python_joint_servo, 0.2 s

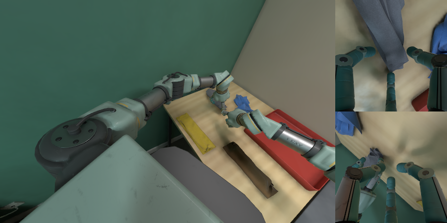R joints 76 20 -95 96 -158 64 99, 611 30 69, 57 36 -74, -79 49 -37, 25, tips 0 -21 147, 18 10 147, -17 10 147. L joints 74 14 -81 50 -132 74 -2, 720 111 35, 35 -13 -93, 88 -28 38, 66, tips 0 41 147, 35 -21 147, -35 -21 147. Torso joints 361. Base. Camera 87 49 590, 49 41 -77, 64 -77 0
right.servo_j([1.325, 0.352, -1.665, 1.670, -2.755, 1.114, 1.727])
right.gripper.move(0.025)
right.move_thumb(0.000, -0.021, 0.147)
right.move_index(0.018, 0.010, 0.147)
right.move_middle(-0.017, 0.010, 0.147)
left.servo_j([1.298, 0.250, -1.408, 0.875, -2.305, 1.292, -0.028])
left.gripper.move(0.066)
left.move_thumb(0.000, 0.041, 0.147)
left.move_index(0.035, -0.021, 0.147)
left.move_middle(-0.035, -0.021, 0.147)
torso.move(0.361)
base.move(0.000, 0.000, 0.000)

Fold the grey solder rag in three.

right.gripper.move(0.026)
right.move_index(0.018, 0.011, 0.147)
left.servo_j([1.284, 0.242, -1.407, 0.861, -2.308, 1.275, -0.026])
left.move_thumb(0.000, 0.042, 0.147)
left.move_index(0.036, -0.021, 0.147)
